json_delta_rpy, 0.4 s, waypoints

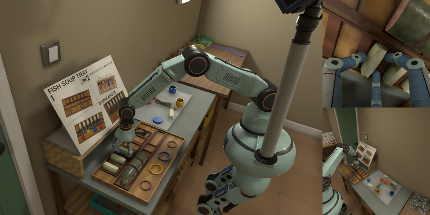R 509 312 35, 1 1 -100, 3 100 1, 42, tips 0 -32 147, 24 14 146, -24 14 146. Base. Camera 90 1057 885, 27 -78 -56, -91 -40 11

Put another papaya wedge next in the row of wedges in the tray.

{"arm": {"grip": 0.37, "thumb": {"thumb_x": 0.0, "thumb_y": -2.4, "thumb_z": -0.4}, "index": {"index_x": 5.3, "index_y": 3.1, "index_z": 1.1}, "middle": {"middle_x": -5.1, "middle_y": 2.5, "middle_z": 0.1}}}
